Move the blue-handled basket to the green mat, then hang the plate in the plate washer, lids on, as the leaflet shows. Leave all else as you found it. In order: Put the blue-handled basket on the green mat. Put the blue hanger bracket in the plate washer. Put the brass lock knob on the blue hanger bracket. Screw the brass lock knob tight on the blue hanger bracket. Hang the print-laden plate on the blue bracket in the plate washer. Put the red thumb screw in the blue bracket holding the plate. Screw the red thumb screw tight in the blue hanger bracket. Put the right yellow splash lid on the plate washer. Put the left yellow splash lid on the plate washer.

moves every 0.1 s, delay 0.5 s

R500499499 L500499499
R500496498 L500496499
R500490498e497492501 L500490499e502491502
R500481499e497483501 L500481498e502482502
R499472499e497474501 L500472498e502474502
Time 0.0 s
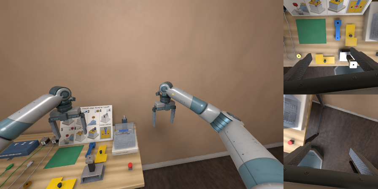C519 R539606391500600500596500529128e602570343 L397607364500600500596500529128e371573290 E483519

R499467498e496471502 L500467498e503470503
R500467498e496471502 L500468499e503471503
R500471499e497474502 L500471499e503474502
R500475499e497476501 L500476499e502476502
R500477499e498477501 L500477499e502477501
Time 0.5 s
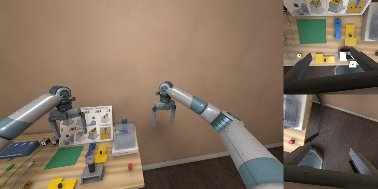C519 R539606390500600500596500529128e602570342 L397606364500600500596500529128e371572290 E483519

R500482499e498480500 L500482498e501480500
R500489498
hold
hold
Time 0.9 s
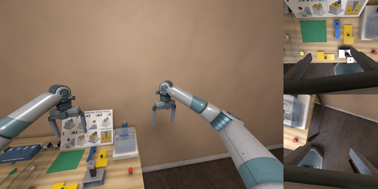C519 R539604390500600500596500529128e602569343 L397605364500600500596500529128e371572290 E483519

hold
hold
hold
B501499500
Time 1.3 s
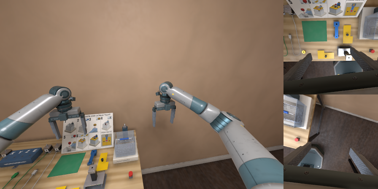C519 R539607391500600500596500529128e602571343 L397607364500600500596500529128e371573290 E483519

B507494502
B517484505
B528474509
B536466511
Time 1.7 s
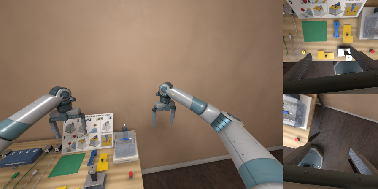C519 R539607390500600500596500529128e602571342 L397607363500600500596500529128e371573290 E483519

B542461512
R502500500 B543460513
B540463513
B533469510
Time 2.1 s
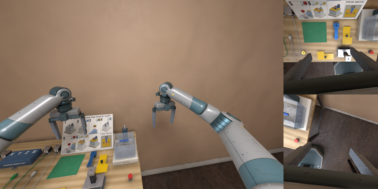C519 R540606391500600500596500529128e603571345 L397607364500600500596500529128e372574292 E483519

B524477507
B514488504
hold
hold
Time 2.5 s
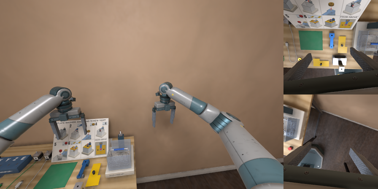C519 R539607390500600499596500529128e601571339 L397607363500600499596500529128e369573287 E483519

hold
hold
hold
hold
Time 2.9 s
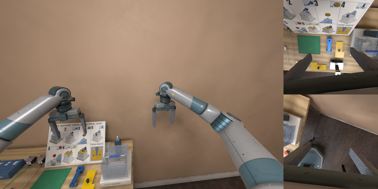C519 R539607389500600500596500529128e601571341 L397607362500600500596500529128e369573288 E483519

hold
hold
hold
hold
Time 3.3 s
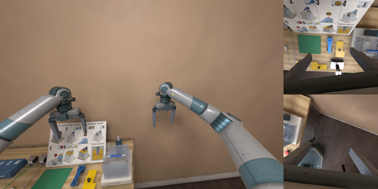C519 R539606391500600500596500529128e603571343 L397607364500600500596500529128e371573290 E483519

hold
E502501
E518513
E547534
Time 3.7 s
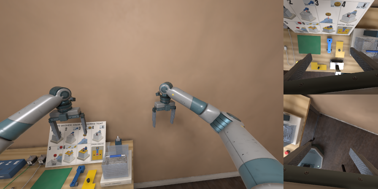C519 R539607390500600500596500529128e602571343 L397607363500600500596500529128e371573290 E483519

E582559
E610579
E624589
E621587
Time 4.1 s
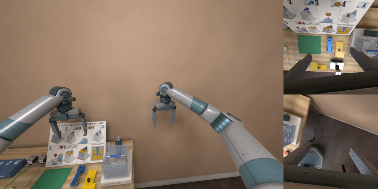C519 R540607390500600500596500528128e603571342 L398607364500600500596500528128e371573290 E484519

E600572
E566547
hold
hold
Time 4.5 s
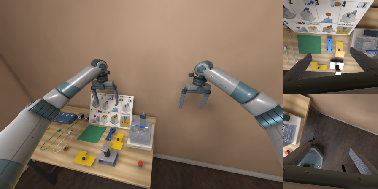C533 R594600368500600500600500494128e636565302 L451601392500600500600500494128e401567331 E503533

hold
hold
hold
hold
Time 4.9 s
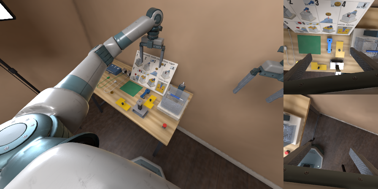C550 R642594323500600500589500455128e656558245 L521594401500600500589500455128e451560365 E527550

L501499497500498500460
L503500495500496500460e502496500
L507503490500492500460e501494500
L511506485500489500460e501492500
L516510480500484500464e503492500
L519512477500481500500e504489500
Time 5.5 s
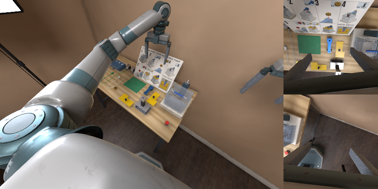C551 R645593320500600500588500453128e656558241 L525594401500600500588500453128e454560367 E528551

L521513475500479500500e506487500
L522512475500479499500e507484500
L521513474500479499500e510487500
L521513474500479499500e514494500
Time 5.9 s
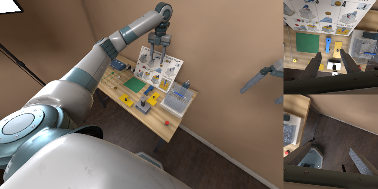C551 R645593320500600500588500453128e656558241 L527595399500600500591500458062e454558367 E528551

L521513474500479499500
L522513475499479499500
L521513475499479500500
L521514475499478500500
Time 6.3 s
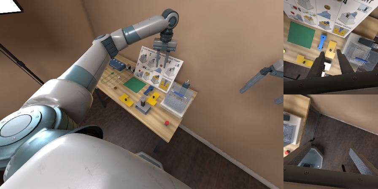C551 R645593320500600500588500453128e656558241 L534599391499600500598501480041e456554367 E528551

L521513475500478500500
L522513475500479499500
L521513474500479499500
L521513474500479500500
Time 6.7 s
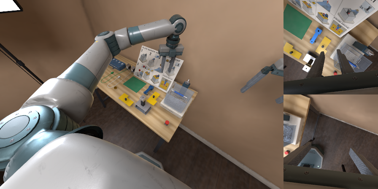C551 R645592320500600500588500453128e656557242 L542603382500600501600500507041e460552367 E528551

L521513475500479500500
L521513475500479500500
L521513475500479499500
L520513476500479499500
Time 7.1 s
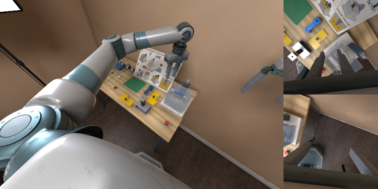C551 R645592320500600500588500453128e656557241 L550608374499600500594501533041e467555366 E528551

L518515479500482499500
L513518483500486500500e515509494
L507518489500492500500e510510495
L503515495e505507497
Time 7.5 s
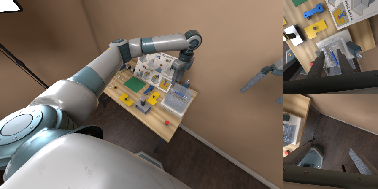C551 R645592320500600500588500453128e656557242 L559614364499600500581501559041e475559364 E528551

L499509498e502508498
L498504499e502504499
hold
L499499500
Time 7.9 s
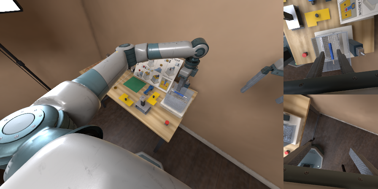C551 R645592320500600500588500453128e656557242 L565618357500600500567500575041e482563362 E528551

hold
hold
hold
L498498499
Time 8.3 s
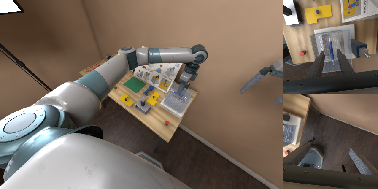C551 R645594320500600500588500453128e656558241 L567625355500600500563500578041e482566361 E528551

L497498499
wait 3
L499504500
L500510500
L500520500
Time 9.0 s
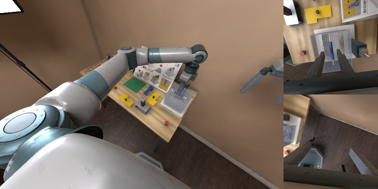C551 R645593320500600500588500453128e656558241 L567625355500600500563500578041e482566362 E528551

L500525500
L500524500
L500519500
L500510500
hold
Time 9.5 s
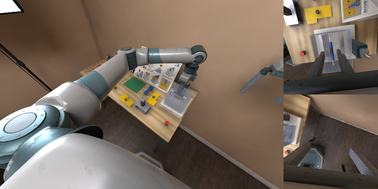C551 R645593320500600500588500453128e656558241 L567626355500600500563500578041e482567362 E528551

hold
L498499500500501500460
hold
hold
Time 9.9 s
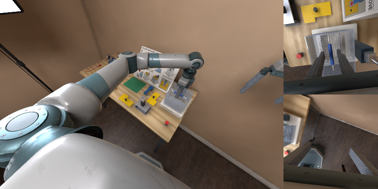C551 R645593320500600500588500453128e656558241 L567634355500600500563500578041e482572360 E528551

hold
hold
hold
L499494499
